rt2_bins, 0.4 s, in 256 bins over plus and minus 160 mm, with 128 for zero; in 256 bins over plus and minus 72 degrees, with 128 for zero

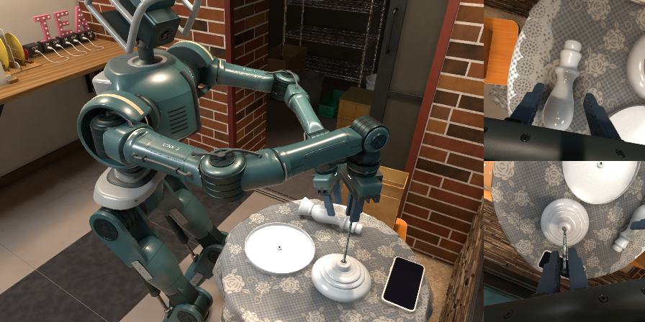R 596 -166 976, 0 -1 -100, -42 91 -1, 12. L 557 40 830, 30 -8 -95, -25 -97 0, 58. Base. Camera 542 -892 1562, -23 81 -54, 96 27 -1

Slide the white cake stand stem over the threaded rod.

0 128 128 127 128 128 128 255 128 128 128 128 128 128 121 128 128 128
